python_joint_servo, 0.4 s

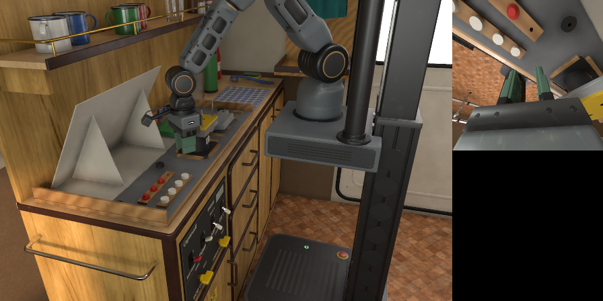R joints -43 34 108 0 37 -10, 381 298 906, 0 -1 -100, 80 -60 0, 29. Torso joints 537. Base. Camera -80 1121 1341, 34 -83 -44, -93 -37 -2
arm.servo_j([-0.749, 0.598, 1.893, -0.005, 0.654, -0.177])
arm.gripper.move(0.029)
torso.move(0.537)
base.move(0.000, 0.000, 0.000)

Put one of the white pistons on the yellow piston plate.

arm.servo_j([-0.806, 0.733, 1.818, -0.002, 0.586, -0.300])
base.move(0.000, 0.000, 0.001)
